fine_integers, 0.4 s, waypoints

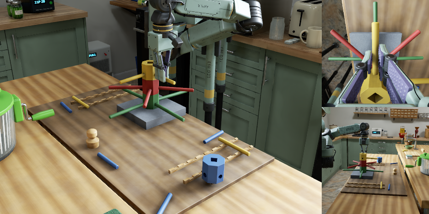R 571 101 182, 0 0 -100, 87 -49 0, 11. Base. Camera 1666 547 621, -84 -35 -43, -38 92 -1
57125,10071,18217,-27094,-15900,72,1068,0,0,0

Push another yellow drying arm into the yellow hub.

56893,9667,18205,-27054,-16043,-34,690,-40,-19,0
